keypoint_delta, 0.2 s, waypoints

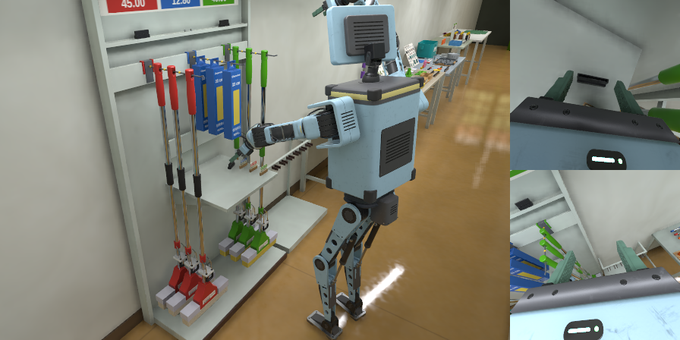R 329 157 2002, -59 49 64, 74 1 67, 76. L -112 895 1869, -66 71 24, 33 -1 94, 76. Base. Camera 961, 0 46 89, 100 0 0

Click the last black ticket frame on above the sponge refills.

R500500499 L496503505497500498500500498 B500500500
